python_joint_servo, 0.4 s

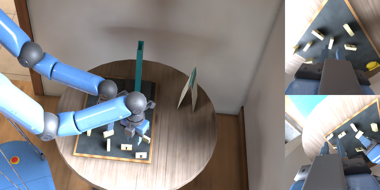R joints 12 23 90 0 -112 129, 555 -315 170, 1 -1 -100, -63 78 -1, 28. L joints -42 37 51 0 -88 -128, 497 -163 86, 0 0 -100, -17 99 0, 28. Torso joints 703. Base. Camera 191 -1161 1577, 26 57 -78, 93 -35 5
right.servo_j([0.202, 0.396, 1.567, -0.006, -1.949, 2.257])
right.gripper.move(0.028)
left.servo_j([-0.736, 0.647, 0.882, 0.003, -1.531, -2.240])
left.gripper.move(0.028)
torso.move(0.703)
base.move(0.000, 0.000, 0.000)

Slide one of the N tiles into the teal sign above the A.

right.servo_j([0.260, 0.291, 1.623, -0.005, -1.913, 2.267])
left.servo_j([-0.738, 0.675, 0.798, 0.008, -1.471, -2.299])
